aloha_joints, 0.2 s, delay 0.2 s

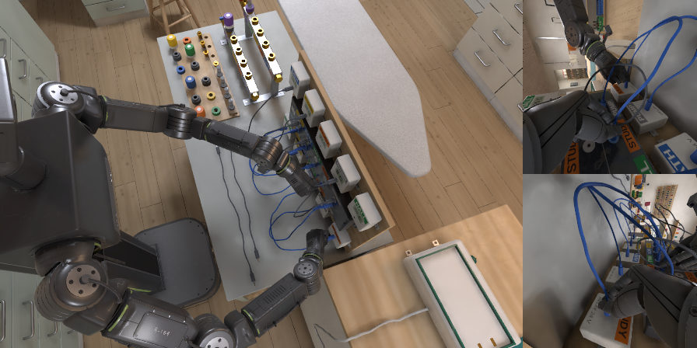R joints 42 37 -54 62 106 -32 -123, 645 -223 61, 74 0 -67, -1 100 0, 0, tips 16 32 105, 15 41 105, 5 37 53, -9 35 48, -18 35 43. L joints 49 6 -52 71 39 -43 -60, 645 -74 169, 74 0 -67, 0 100 1, 0, tips 17 -33 105, 17 -45 106, 6 -37 53, -8 -34 48, -18 -34 43. Torso joints 845. Base. Camera 381 -347 1046, 13 38 -92, 95 -31 0
[0.856, 0.106, -0.915, 1.243, 0.689, -0.749, -1.046, 0.00, 0.017, -0.033, 0.105, 0.017, -0.045, 0.106, 0.006, -0.037, 0.053, -0.008, -0.034, 0.048, -0.018, -0.034, 0.043, 0.732, 0.654, -0.938, 1.089, 1.857, -0.556, -2.149, 0.00, 0.016, 0.032, 0.105, 0.015, 0.041, 0.105, 0.005, 0.037, 0.053, -0.009, 0.035, 0.048, -0.018, 0.035, 0.043, 0.845, 0.000, 0.000, 0.000]

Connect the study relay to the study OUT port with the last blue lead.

[0.821, 0.131, -0.912, 1.335, 0.633, -0.776, -0.995, 0.00, 0.015, -0.050, 0.099, 0.017, -0.028, 0.099, 0.006, -0.038, 0.053, -0.008, -0.036, 0.047, -0.018, -0.034, 0.043, 0.721, 0.719, -0.989, 1.194, 1.855, -0.493, -2.090, 0.01, 0.014, 0.047, 0.099, 0.017, 0.028, 0.099, 0.005, 0.037, 0.053, -0.009, 0.036, 0.047, -0.018, 0.035, 0.043, 0.846, 0.001, 0.000, 0.000]
